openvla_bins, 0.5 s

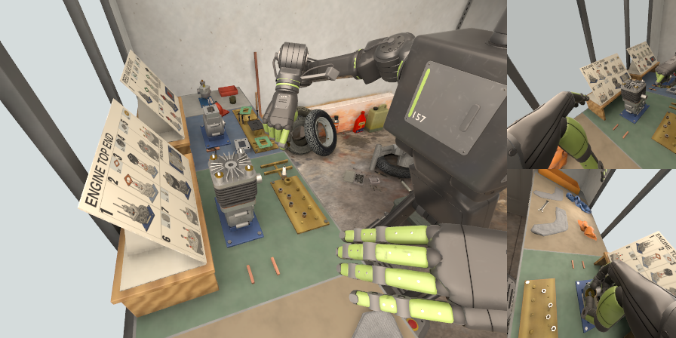R 86 -62 642, 6 76 65, -36 62 -70, 7, tips 18 31 107, 18 61 109, 7 45 63, -10 43 56, -22 42 51. L 175 101 277, -15 35 92, 97 23 7, 96, tips 8 30 114, 22 -117 119, 4 -118 124, -14 -119 117, -38 -123 85. Base. Camera 623, -4 -76 -65

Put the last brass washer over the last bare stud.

47 114 113 129 128 130 0 128 128 128 128 128 128 128 128 128 128 128 128 128 128 128 128 128 128 128 128 128 255 128 128 128 128 128 128 128 128 128 128 128 128 128 128 128 128 128 128
